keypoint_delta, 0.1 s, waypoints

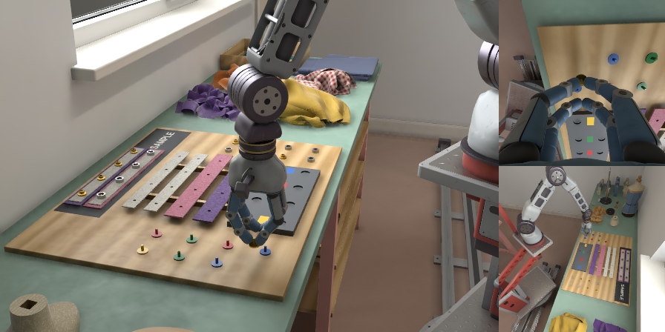R 16 514 882, 1 100 6, -96 -1 28, 4, tips 18 -9 147, 18 11 147, -18 7 146, -18 -7 146. Base. Camera 581, 0 41 91, 100 0 0

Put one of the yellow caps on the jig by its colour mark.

R491497563498499510507499507t500503499i500493497m500497499r500503499 B500500500
